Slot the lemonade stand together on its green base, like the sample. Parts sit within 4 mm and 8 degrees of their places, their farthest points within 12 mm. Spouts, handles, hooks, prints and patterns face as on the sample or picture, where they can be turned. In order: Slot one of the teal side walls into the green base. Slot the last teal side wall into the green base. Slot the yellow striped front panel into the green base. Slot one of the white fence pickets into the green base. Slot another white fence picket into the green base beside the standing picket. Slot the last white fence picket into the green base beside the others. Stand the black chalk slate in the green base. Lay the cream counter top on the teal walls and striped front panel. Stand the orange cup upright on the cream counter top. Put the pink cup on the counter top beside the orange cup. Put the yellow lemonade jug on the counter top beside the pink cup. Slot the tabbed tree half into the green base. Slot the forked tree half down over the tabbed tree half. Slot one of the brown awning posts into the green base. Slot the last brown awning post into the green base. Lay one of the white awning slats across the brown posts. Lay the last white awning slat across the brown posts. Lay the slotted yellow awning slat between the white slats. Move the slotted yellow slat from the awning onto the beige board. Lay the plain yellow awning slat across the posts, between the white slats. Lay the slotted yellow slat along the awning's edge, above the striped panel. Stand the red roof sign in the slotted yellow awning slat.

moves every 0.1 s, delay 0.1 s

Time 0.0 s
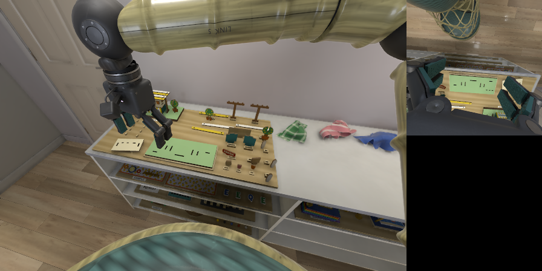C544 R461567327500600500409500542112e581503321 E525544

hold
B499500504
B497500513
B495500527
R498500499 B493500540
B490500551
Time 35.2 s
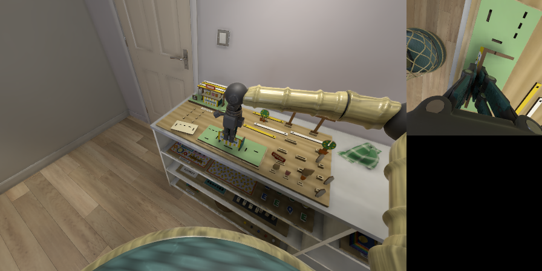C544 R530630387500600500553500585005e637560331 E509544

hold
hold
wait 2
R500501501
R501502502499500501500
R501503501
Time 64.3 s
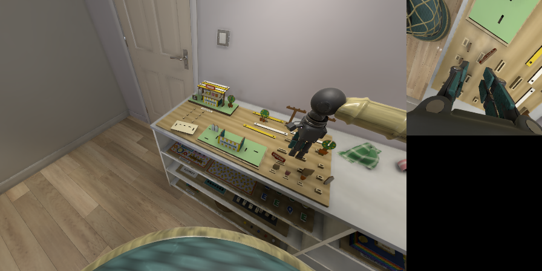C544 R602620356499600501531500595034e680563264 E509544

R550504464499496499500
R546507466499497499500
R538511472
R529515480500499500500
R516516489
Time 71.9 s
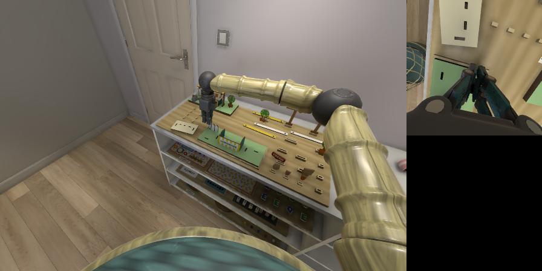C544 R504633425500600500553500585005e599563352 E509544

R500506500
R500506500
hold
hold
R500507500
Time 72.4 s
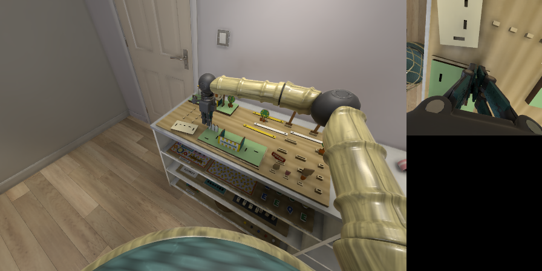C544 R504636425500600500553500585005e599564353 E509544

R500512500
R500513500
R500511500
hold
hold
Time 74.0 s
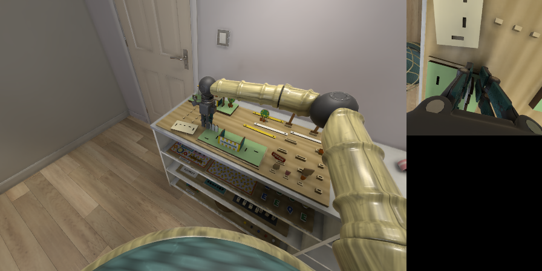C544 R504639425500600500553500585017e599565353 E509544

R500476499500500500517
R501469498
R506470495
R520476487500499500500
R534482477500498500500
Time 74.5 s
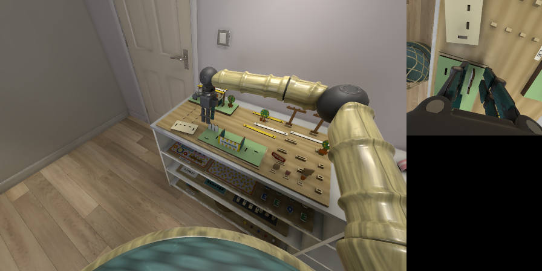C544 R506627424500600500553500585034e601559351 E509544

R544488469500497500500e549495476
R549494465500496500500e553500472
R551498464499496500500
R551499464499496500500
R551500464499496500500
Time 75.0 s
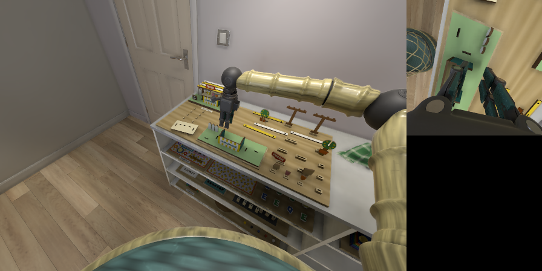C544 R530622407500600501548500588034e626556338 E509544

R551501464499496500500e546503462
R551501464499496500500e545505459
R551501465499496500500e542503457
R551500465499496499500e541502454
R551500464499496499500e539505452
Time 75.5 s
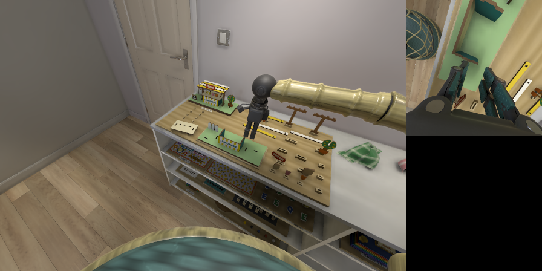C544 R561622386500600501540500592034e656557311 E509544

R551500464499495500500e537506449
R551501464499495500500e535507446
R551501464499496500500
R551501464499496499500
R551501464499496499500
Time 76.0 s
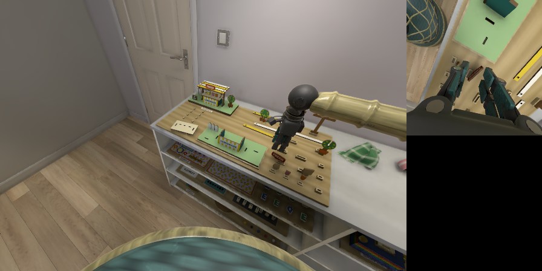C544 R585622369499600501534500594034e671560288 E509544

R551501464499496500500
R549504466500497500500
R546508468500498499500e515516444
R536513474499498499500e509514458
R525517482
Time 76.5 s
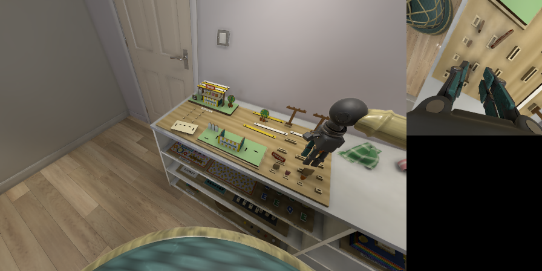C544 R611625351500600501528499596034e682565256 E509544

R513516491
R505514496
R500507499500499500500
hold
R499500500
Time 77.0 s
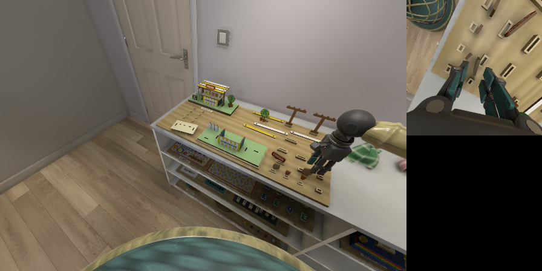C544 R616631347499600500526500596034e684568247 E509544

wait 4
R499499501
hold
hold
hold
R499503500500500499479
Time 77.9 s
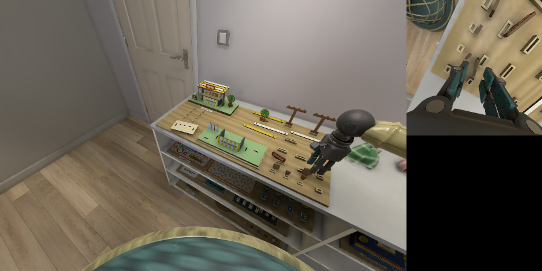C544 R616631347499600500526500596034e684568247 E509544

R499506501
R500509501500499500500
R500511500
R500514499
R499515500
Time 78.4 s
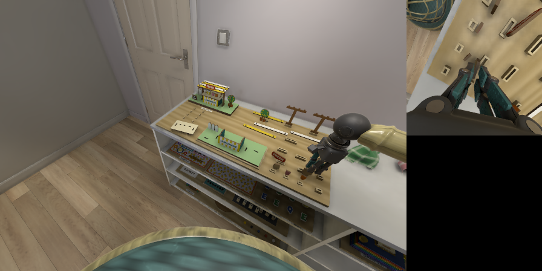C544 R616636348500600500526500597013e684568248 E509544

R499512500
R499508500
hold
R499501500
hold
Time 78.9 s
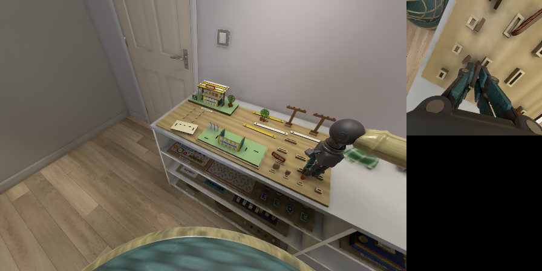C544 R616641348500600500526500597013e684569248 E509544

hold
R500499500500500500487
hold
hold
R499500500
hold
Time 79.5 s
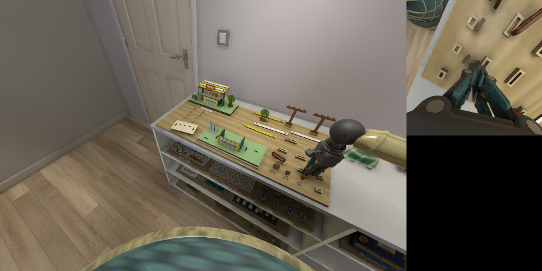C544 R616641348500600500526500597005e684569248 E509544

hold
R499488500500502500500
R498474500500505500500
R492464503500511500500
R485462507500517500500
R474464513499524500500e494490529
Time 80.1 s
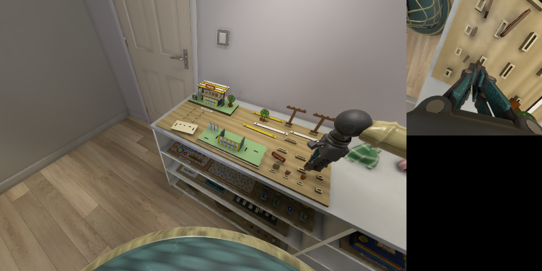C544 R614629349500600501537500593005e684567249 E509544

R464469518499529500500
R455475523500533500500
R451480525500537500500
R449485525500540500500
R449490525501542500500e478488553
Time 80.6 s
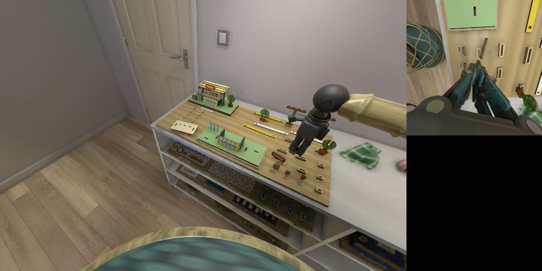C544 R590615361500600499587500549005e676557276 E509544

R449493525501542500500
R450495525501543501500
R450496524501544501500
R450498524500544500500e469489546
R450499524500544500500e466489545
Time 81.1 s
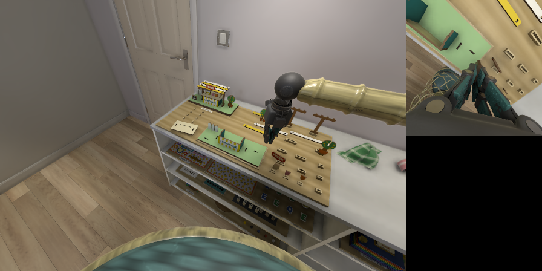C544 R566613373500600500598500479005e664552298 E509544

R450500525501545500500e464489543
R449500526501546500500e463489541
R447502526501547501500e458490541
R446504527501546501500e456491539
R446506527501546500500e453493538
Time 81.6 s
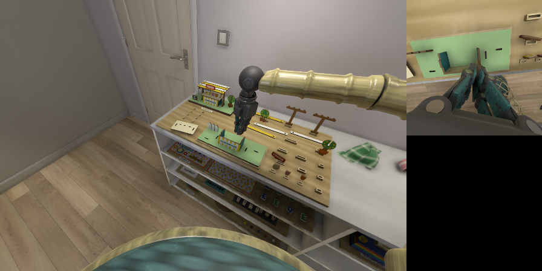C544 R535614388500600499542499409005e638545326 E509544

R446509527501545500500e450496537
R445513527501543500500e450498534
R455513522501534501500e459501526
R474510513501520501500
R488507506501510501500e487496506
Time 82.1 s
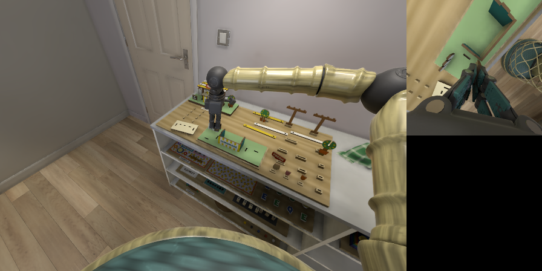C544 R512619399500600499479499402005e618544341 E509544

R492506504501507500500e486482502
R489507504500506500500e478465500
R487507503500506500500e465444497
R491504505500507500500e457433492
R493503506501507500500e458445492
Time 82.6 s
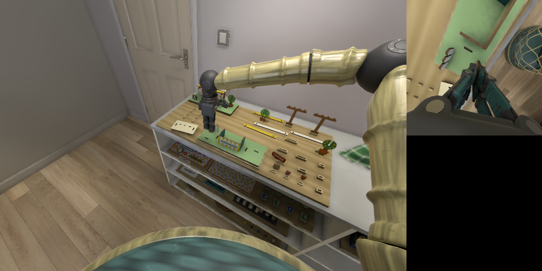C544 R505623402500600499465499406005e600522341 E509544

R492506506501508500500e460460494
R489517506500510500500e445460495
R488524506500512500500e433462495
R491522504501510500500e447476497
R497515502501506500500e471490499
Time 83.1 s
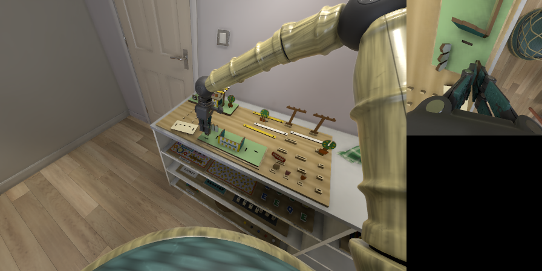C544 R501632405500600500449500414005e573503339 E509544

R502508501e489497500
hold
R498500499500500500500
hold
hold
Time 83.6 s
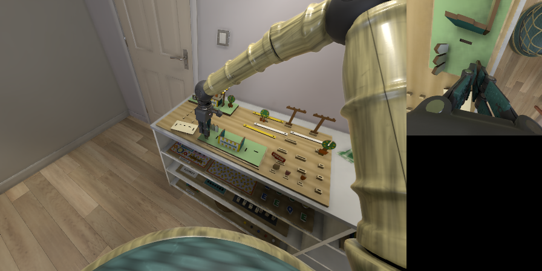C544 R501635405500600500447500415005e570503339 E509544

hold
hold
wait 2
R501501499
R501503498
R501505498
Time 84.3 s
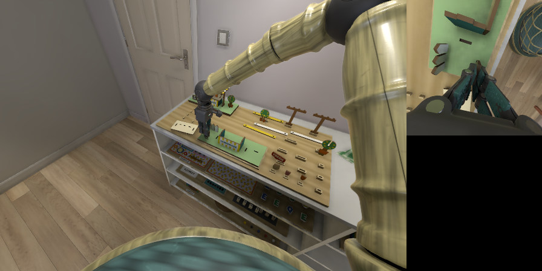C544 R501635405500600500447500415005e569503339 E509544

R500506499
R500506500499500500500
R500505500
R500503500
hold
